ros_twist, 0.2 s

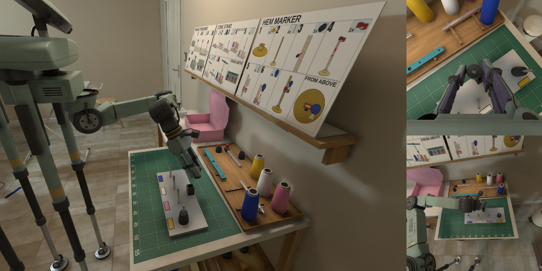R 620 -308 120, 44 -28 -85, -57 -82 -2, 33. Base. Camera 442 -892 549, 29 85 -43, 95 -31 4

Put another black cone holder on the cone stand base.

twist: {linear: {x: -0.189, y: -0.101, z: 0.000}, angular: {x: 0.01, y: 0.07, z: -0.05}}
gripper: {position: 0.000}
cmd_vel: {linear: {x: 0.000, y: 0.000}, angular: {z: 0.00}}
